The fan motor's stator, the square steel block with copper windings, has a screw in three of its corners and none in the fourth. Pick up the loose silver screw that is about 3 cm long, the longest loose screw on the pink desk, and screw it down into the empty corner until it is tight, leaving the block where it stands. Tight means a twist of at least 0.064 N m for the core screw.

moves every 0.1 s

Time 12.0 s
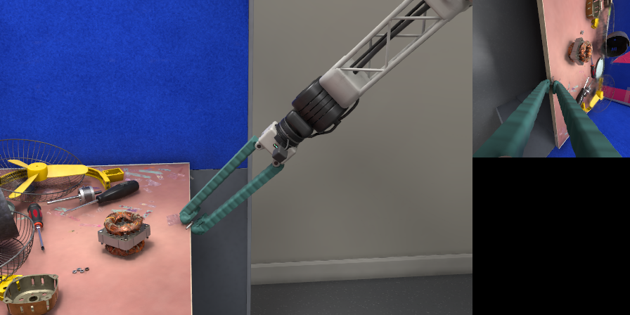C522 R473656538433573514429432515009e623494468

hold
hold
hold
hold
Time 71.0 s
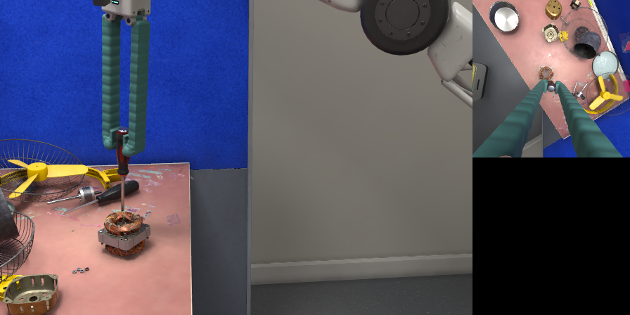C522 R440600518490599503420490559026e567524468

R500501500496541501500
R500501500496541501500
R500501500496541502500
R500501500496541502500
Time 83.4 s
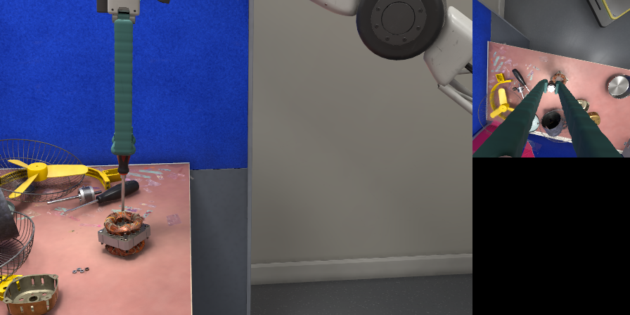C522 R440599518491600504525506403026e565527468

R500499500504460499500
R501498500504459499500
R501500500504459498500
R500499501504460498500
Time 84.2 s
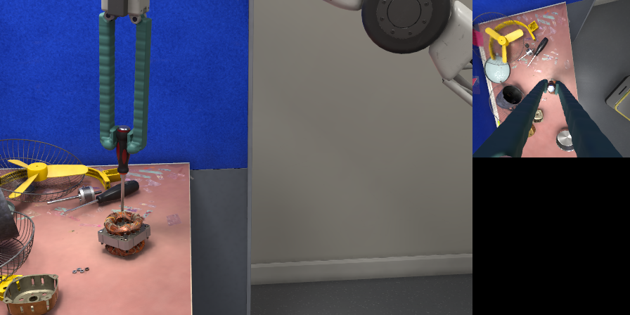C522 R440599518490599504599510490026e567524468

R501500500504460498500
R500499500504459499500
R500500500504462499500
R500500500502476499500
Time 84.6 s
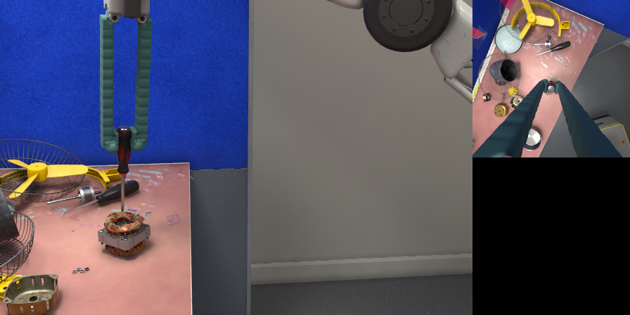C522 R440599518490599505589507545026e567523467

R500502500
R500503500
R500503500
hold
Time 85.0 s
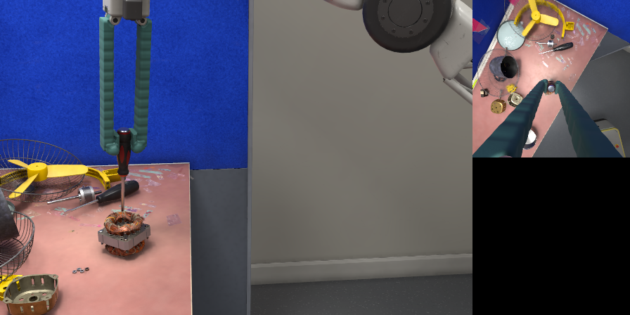C522 R440600518490599504588507547026e567524468

R500501500500500500500
hold
hold
R500501500498517501500
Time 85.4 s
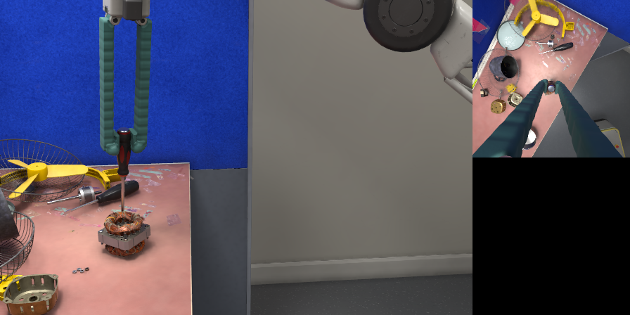C522 R440600518490599505589507545026e567523467

R500501500496534501500
R500501500496542502500
R500501500496542502500
R500501500496542502500
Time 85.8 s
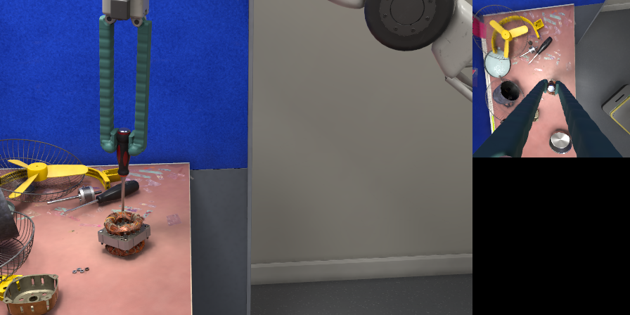C522 R440600518490599505598511486026e568523467

R500501501495542502500
R500501501495542502500
R500501501496541502500
R499501500496541501500
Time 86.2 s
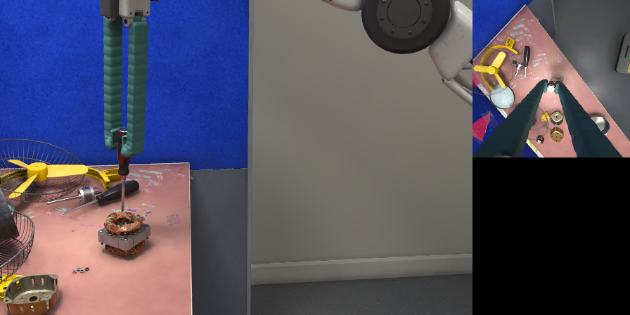C522 R440600518490599504571510431026e567524468

R499501500496542501500
R500501500496542502500
R500501500496542502500
R500501500496541502500
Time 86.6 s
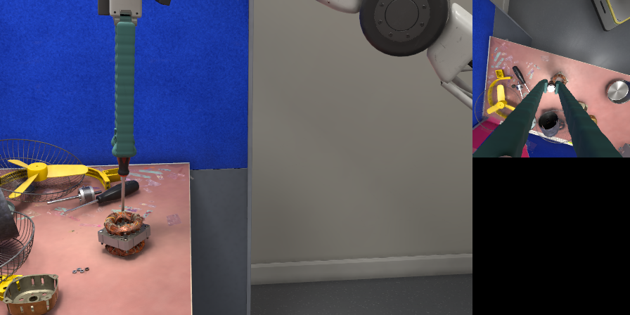C522 R440600518491599504517506402026e566525468

R500501500496541502500
R500501500496542502500
R500501501496542502500
R500501501496542502500
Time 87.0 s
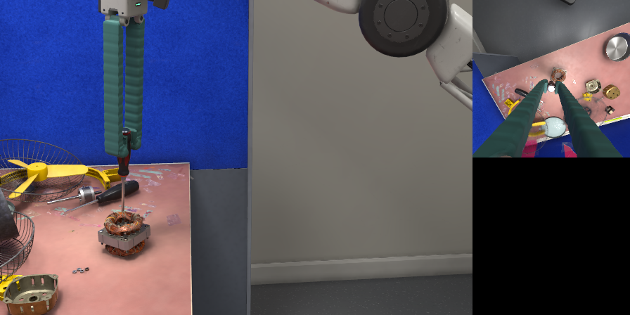C522 R440600518491599504457500410026e566525468

R500501500496542502500
R499501500496541502500
R499501500496541502500
R499501500496541502500
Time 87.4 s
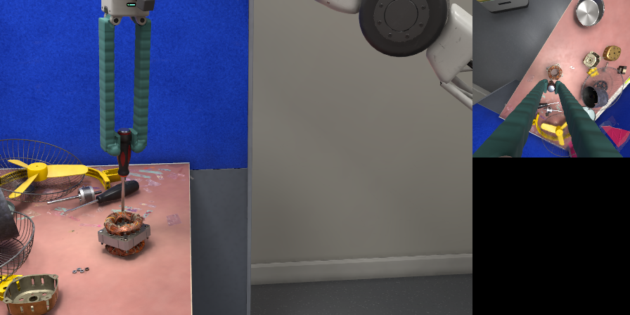C522 R440600518491600504413494452026e566525468

R499502500496541502500
R499502501496541502500
R500503501496541502500
R500503501496541502500
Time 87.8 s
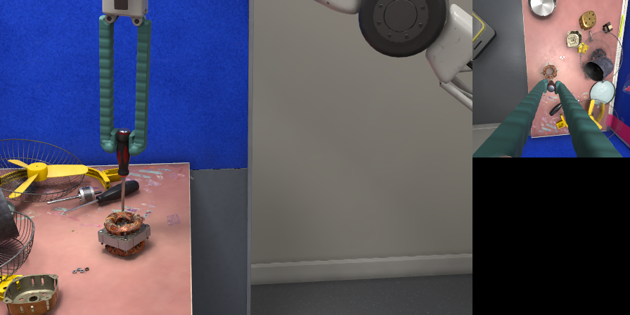C522 R440600518490599503401490511026e566526469

R499503500496540502500
R499503500497540501500
R499503500497541501500
R500503500497539502500
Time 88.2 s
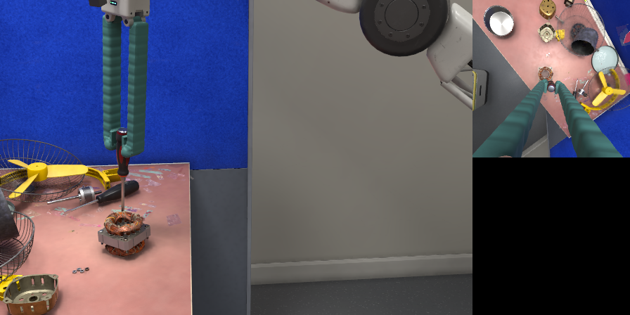C522 R440600518490599504425490566026e566525468

R500503501496536502500
R500503500497530501500
R499503500498524501500
R499503500499516501500
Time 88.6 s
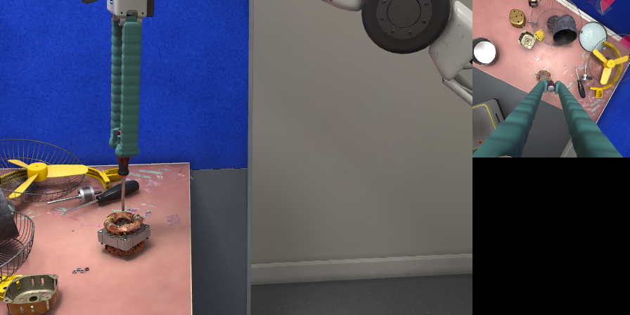C522 R440600518490599504458492590026e567524468

hold
R499503500500502500500
hold
hold
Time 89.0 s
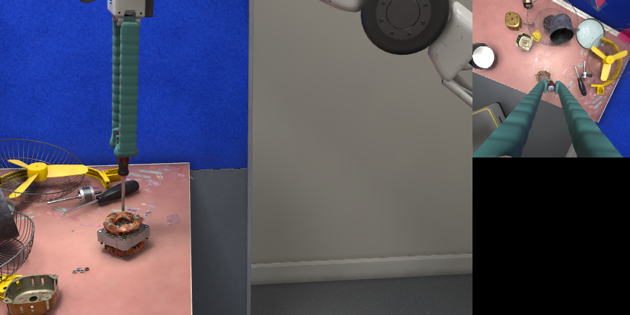C522 R440600518490599504461493592026e567525468

hold
R500499500
R500496500
R501493500
R502489500500499500500
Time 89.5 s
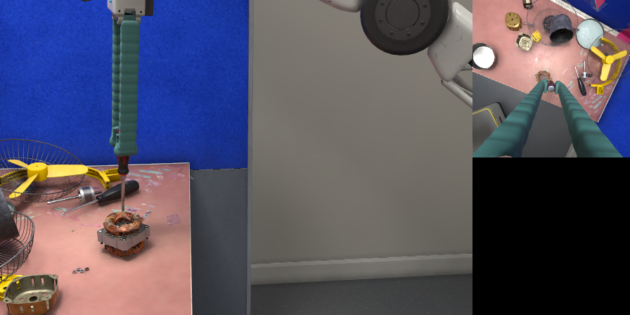C522 R440599518490599504461493592026e567525468

R506483499500496500500
R511478497499491500500
R517479496498483500500
R521487497497475499500
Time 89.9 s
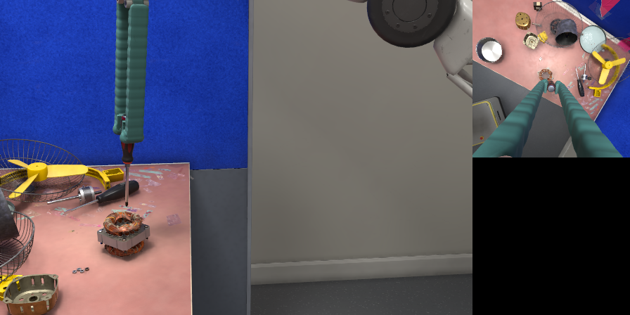C522 R444592517490599501449493586026e570521469

R525493498496469498500
R527499498494465498500
R525504497493464498500
R523511499492465499500
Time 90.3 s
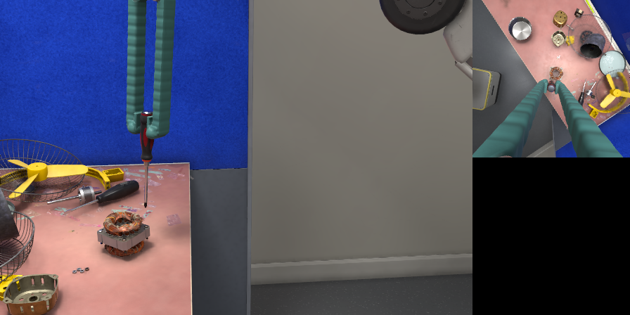C522 R455591516493599490414499551026e575518474

R518523501491466500500
R513532502490468501500
R508539503489472501500
R505539503490477501500
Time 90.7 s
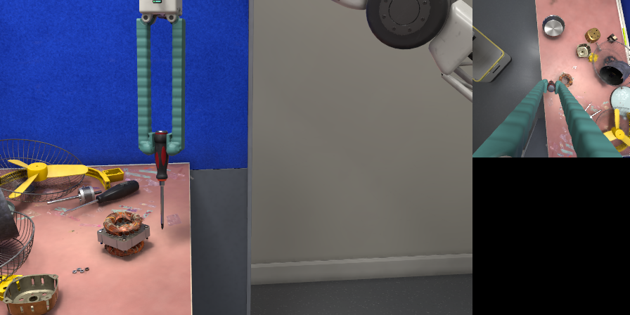C522 R460603516500597475400501507026e572527484

R504534503493484501500
R502527503496490501500
R500518510
R498514520502499500500
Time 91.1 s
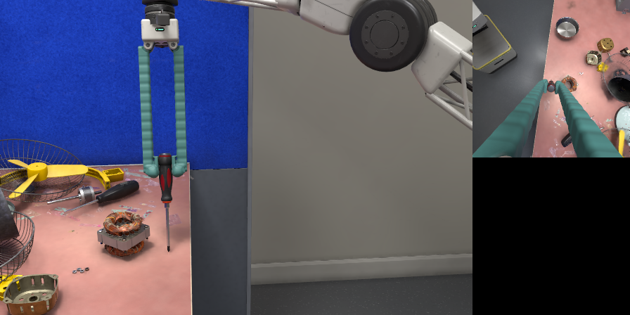C522 R461615519503595468401500490026e568537490

R497517529504500500500
R497523534506500500500
R497529535506501501500
R496533533507501501500
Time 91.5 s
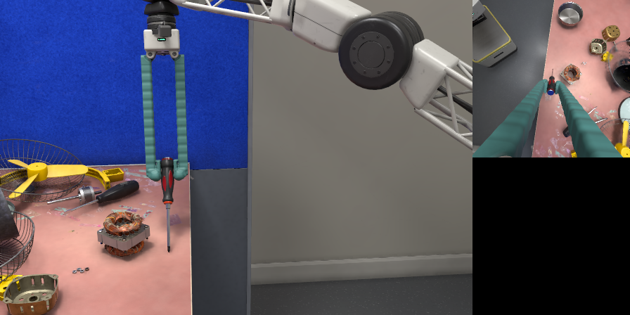C522 R460623532503596472401500489026e566546496

R496537530508500501500
R496539526508500500500
R497540522508501501500
R498539517507501501500
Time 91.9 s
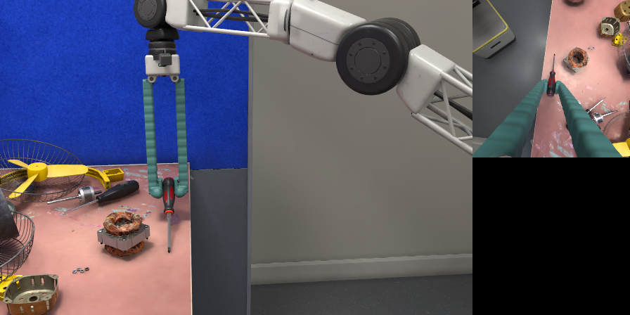C522 R459640543503598479401501489026e565548498

R499532512507500501500
R499525507506500501500
R499515503
R500509501
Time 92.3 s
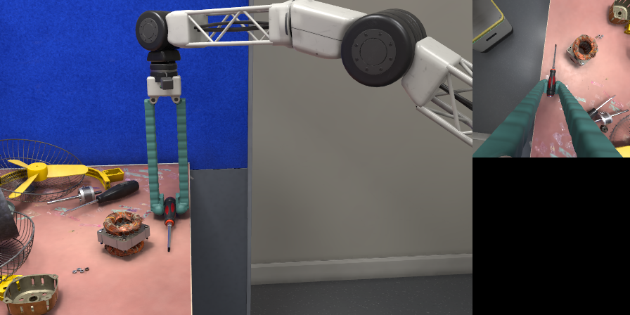C522 R459651546502599484401500490026e567544496

R500504501502500500500
R500503500502500500500
hold
hold
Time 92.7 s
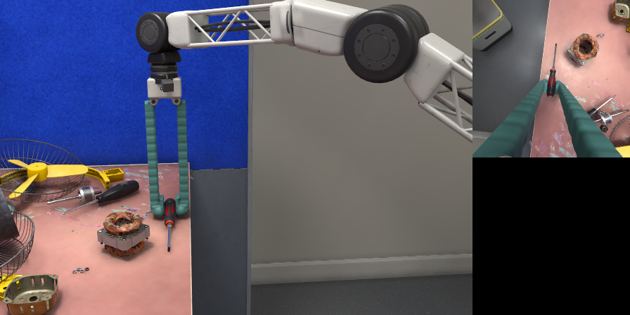C522 R459651546501599486401500490026e567542495

R500503500500500500516
hold
hold
hold
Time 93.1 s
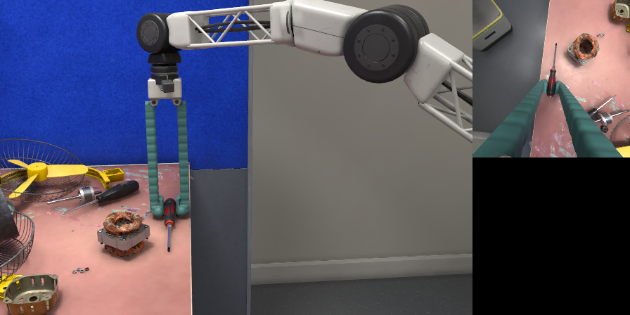C522 R459652546501599485401500490032e567542495

hold
R500500500
R500500500502500500500
R500499501508500501500
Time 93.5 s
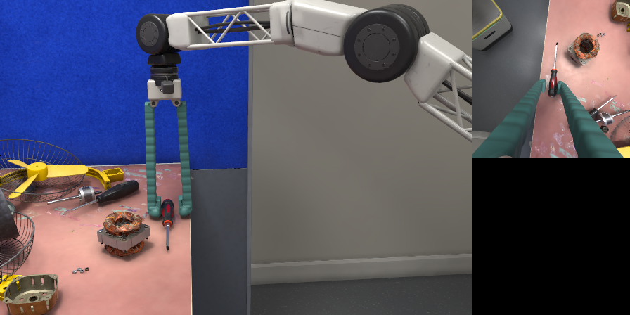C522 R459652546501599487401500490042e567541494

R500499501514500501500
R500498500517500501500
R500498501518500502500
R500496501519500502500
